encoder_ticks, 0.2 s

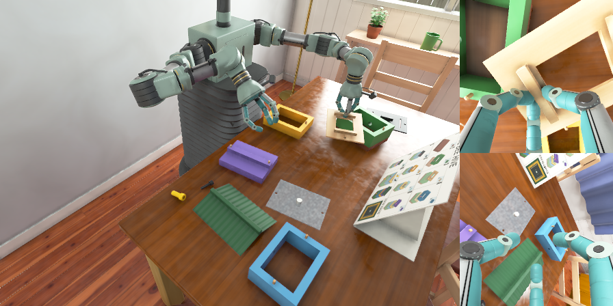R joints 107 70 -85 135 -149 100 -83, 504 -326 278, 76 -7 -64, 28 -87 41, 50, tips 0 -33 146, 28 17 146, -28 17 146. L joints 89 20 -78 69 -140 120 -60, 624 133 139, 9 0 -100, 41 -91 3, 8, tips 0 16 146, 6 -8 143, -6 -8 143. Torso joints 259. Base. Camera 865 -974 807, -46 58 -68, 77 64 3
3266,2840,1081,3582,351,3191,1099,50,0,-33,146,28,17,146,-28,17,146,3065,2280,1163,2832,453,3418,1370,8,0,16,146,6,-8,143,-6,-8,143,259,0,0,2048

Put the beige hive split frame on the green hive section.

3266,2841,1081,3582,351,3191,1099,50,0,-33,147,29,17,147,-29,17,147,3065,2311,1177,2835,433,3435,1478,0,0,-3,136,-8,4,132,8,4,132,259,0,0,2048
